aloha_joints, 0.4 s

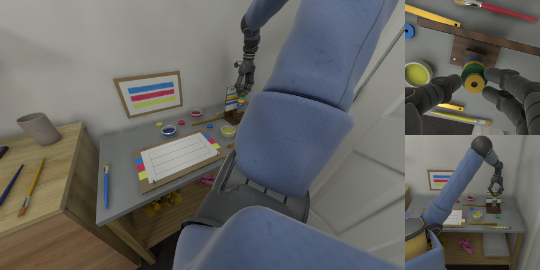R joints 9 148 -62 100 -36 49 -160, 249 -936 208, 1 1 -100, -40 -92 -1, 29, tips 0 -27 176, 15 25 178, -15 25 178. Torso joints 455. Base. Head -63 37. Camera 91 -85 504, 36 -71 -61, -89 -46 0
[0.164, 2.576, -1.076, 1.742, -0.634, 0.857, -2.792, 0.19, 0.000, -0.027, 0.176, 0.015, 0.025, 0.178, -0.015, 0.025, 0.178, 0.455, 0.000, 0.000, 0.000, -1.098, 0.647]

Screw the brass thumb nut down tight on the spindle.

[0.166, 2.576, -1.079, 1.743, -0.633, 0.856, -2.793, 0.18, 0.000, -0.023, 0.176, 0.015, 0.022, 0.178, -0.015, 0.022, 0.178, 0.455, 0.000, 0.000, 0.000, -1.098, 0.647]
